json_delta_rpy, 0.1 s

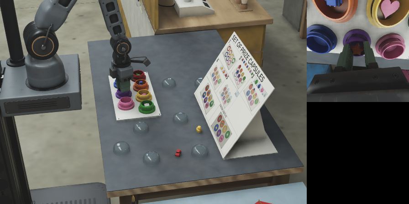R 346 54 41, 0 0 -100, 32 -95 0, 26. Base. Camera 245 -1666 1084, 11 83 -55, 99 -14 -2

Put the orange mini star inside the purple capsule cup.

{"arm": {"grip": 0.49}}
